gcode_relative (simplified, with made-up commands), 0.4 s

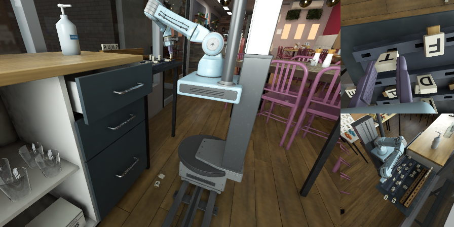R 460 -303 882, -23 -2 -97, -8 100 0, 31. Base. Camera -127 988 982, 37 -83 -42, -91 -42 3

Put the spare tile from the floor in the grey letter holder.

G91 G1 X-0.4 Y0.4 Z-2.4 A0.0 B0.0 C0.0 S21.0
